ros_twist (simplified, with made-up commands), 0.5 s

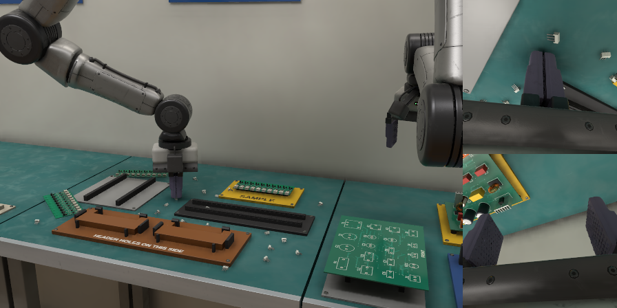R 215 -239 953, 13 -4 -99, 26 97 0, 94. L 148 250 818, 0 0 -100, 41 -91 0, 1. Base. Camera -724 -172 1186, 91 31 -28, 32 -95 0

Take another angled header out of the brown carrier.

right_twist: {linear: {x: 0.000, y: 0.000, z: 0.000}, angular: {x: 0.00, y: 0.00, z: 0.00}}
right_gripper: {position: 0.094}
left_twist: {linear: {x: 0.000, y: 0.001, z: 0.000}, angular: {x: 0.00, y: 0.00, z: 0.00}}
left_gripper: {position: 0.015}
cmd_vel: {linear: {x: 0.000, y: 0.000}, angular: {z: 0.000}}
